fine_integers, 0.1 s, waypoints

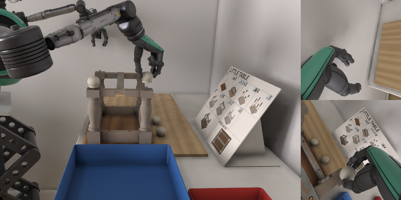R 487 -313 278, 2 1 -100, 98 19 2, 32, tips 16 22 125, 22 70 126, 4 69 126, -10 40 66, -21 39 60. L 538 446 302, 0 -1 -100, -94 -34 0, 53, tips 15 -12 125, 24 -80 126, 6 -81 126, -10 -40 66, -22 -39 60. Base. Camera 83 -1178 459, 42 87 -27, 90 -43 4
48677,-31322,27837,19953,24134,251,3216,1641,2245,12498,2171,7022,12636,412,6899,12556,-960,4016,6618,-2112,3903,5963,53802,44578,30221,25639,-18048,42,5348,1511,-1232,12476,2374,-8048,12561,618,-8113,12593,-977,-4013,6603,-2155,-3918,5963,0,0,0

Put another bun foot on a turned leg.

48608,-31346,27432,20110,24133,180,1824,1641,3822,12133,2114,6262,12488,473,6186,12372,-962,4018,6629,-2071,3903,5863,53902,44593,30170,25658,-18088,12,5348,1498,-1244,12477,2378,-8055,12559,622,-8129,12594,-959,-4024,6656,-2051,-3921,5962,2,1,1
